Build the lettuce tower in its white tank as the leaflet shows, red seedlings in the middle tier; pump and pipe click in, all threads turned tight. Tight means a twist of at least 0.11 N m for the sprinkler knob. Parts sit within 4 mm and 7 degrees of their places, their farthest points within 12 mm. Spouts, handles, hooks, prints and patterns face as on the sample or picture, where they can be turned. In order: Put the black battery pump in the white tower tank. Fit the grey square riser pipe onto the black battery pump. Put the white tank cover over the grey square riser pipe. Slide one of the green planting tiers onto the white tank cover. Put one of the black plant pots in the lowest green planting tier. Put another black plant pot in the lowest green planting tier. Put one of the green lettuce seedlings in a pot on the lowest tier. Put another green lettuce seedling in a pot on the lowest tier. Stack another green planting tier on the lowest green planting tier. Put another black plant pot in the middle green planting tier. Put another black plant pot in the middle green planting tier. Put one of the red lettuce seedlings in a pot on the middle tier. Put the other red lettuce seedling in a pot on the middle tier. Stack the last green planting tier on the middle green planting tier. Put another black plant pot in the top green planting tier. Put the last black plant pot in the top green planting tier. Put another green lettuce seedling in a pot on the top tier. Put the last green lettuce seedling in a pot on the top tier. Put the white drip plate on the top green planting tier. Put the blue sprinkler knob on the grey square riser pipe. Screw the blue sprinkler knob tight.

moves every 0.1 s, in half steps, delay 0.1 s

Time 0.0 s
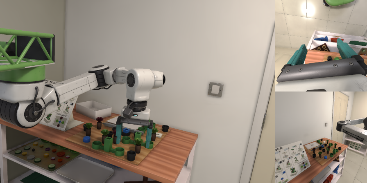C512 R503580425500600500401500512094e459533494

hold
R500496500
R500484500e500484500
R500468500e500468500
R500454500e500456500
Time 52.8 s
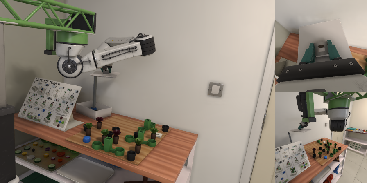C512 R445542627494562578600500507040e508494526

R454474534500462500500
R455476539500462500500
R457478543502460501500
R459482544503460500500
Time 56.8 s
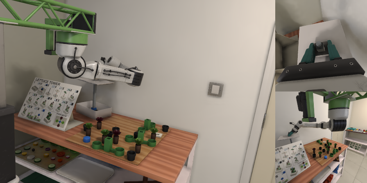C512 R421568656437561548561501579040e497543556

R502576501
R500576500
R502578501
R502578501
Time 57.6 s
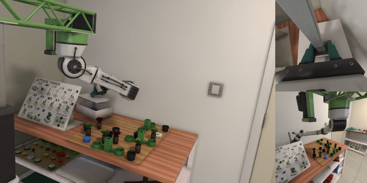C512 R421601656437561548561501579040e491564552

R502552501
R502536501
R502524501
R502510501
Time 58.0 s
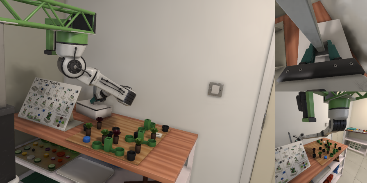C512 R421612656437561548561501579040e488569551

hold
hold
R500498500
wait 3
R500500500500500500513
hold
hold
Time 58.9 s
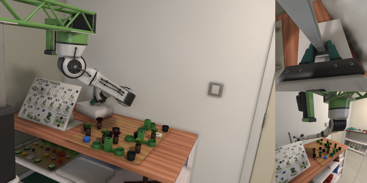C512 R421613656438561548561500579040e488570551

hold
hold
hold
hold
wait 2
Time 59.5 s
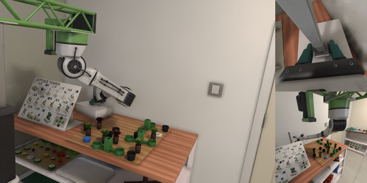C512 R421613656438561548561500579053e488570551

R509488494
R520478485499500502497
R536462477
R547450467
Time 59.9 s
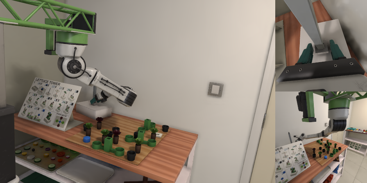C512 R425609653437561548561501579053e491568548

R564446457500498500500
R576452451
R586458448500498500500
R588466447
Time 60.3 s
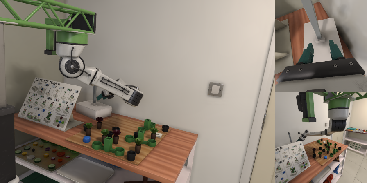C512 R438600645437561548561501579050e498564539

R591472447498496499500
R591478447
R593482448500498500500
R593484448500498500500
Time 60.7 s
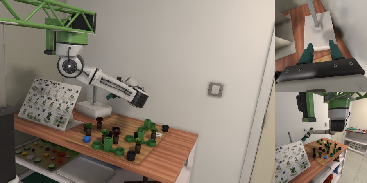C512 R460594632437562547560500580050e506562522

R594488446500496500500
R594492446
R593496448500498500500
R593498448500498500500
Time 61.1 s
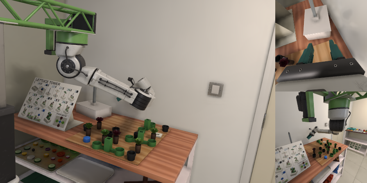C512 R480592621436562546558500581050e508561512

R594502446
R594506446500498500500
R593510448
R593514448498498499500
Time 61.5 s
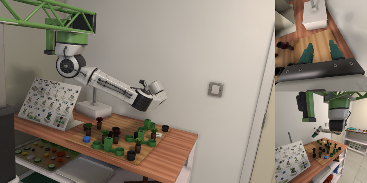C512 R501593609435561545557500582050e509560505

R592522450498496499500
R588532452
R576546458
R561556465
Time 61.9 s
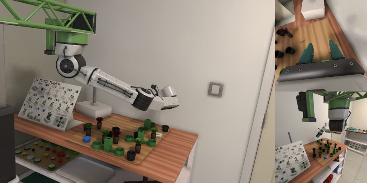C512 R519600599434561544556500583050e510559506

R537552479e498518516
R517538490
R505520496
hold
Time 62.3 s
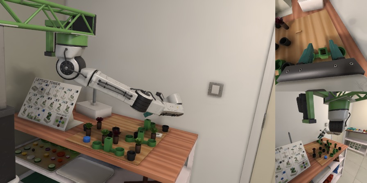C512 R525608596434562544556500583050e509562508

hold
hold
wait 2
R499510502500498500500
R499524502
